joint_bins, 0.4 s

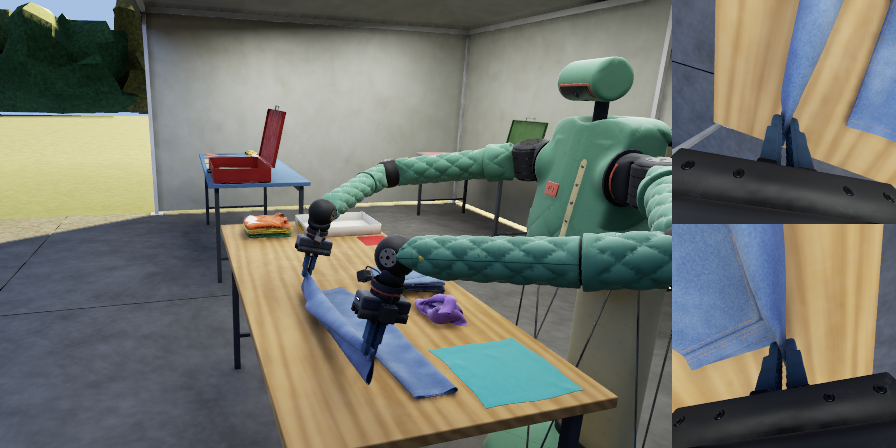R joints 75 49 -86 96 -111 74 -42, 865 -295 80, 23 0 -97, 97 1 23, 7. L joints 85 50 -95 96 75 -72 -41, 874 304 129, 24 0 -97, -97 -1 -24, 7. Torso joints 679. Base. Camera 1224 1171 644, -29 -92 -25, -96 29 3

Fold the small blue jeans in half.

126 139 124 150 108 116 145 14 125 144 126 160 103 138 151 16 130 128 128 128
